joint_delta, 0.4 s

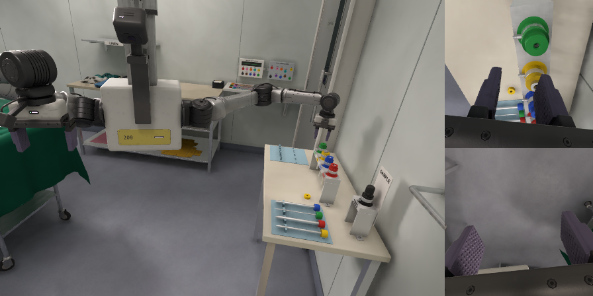R joints 128 38 -104 98 -59 96 -122, 485 -181 1184, 0 0 -100, 0 -100 0, 94. L joints 77 122 -76 76 96 -94 98, 83 821 1019, 0 1 -100, 61 79 1, 42. Torso joints 259. Base. Camera 1099 101 1464, -88 20 -43, 19 98 7

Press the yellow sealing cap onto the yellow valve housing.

R500500500499500501499500 L517508473685502529553500 B500500500
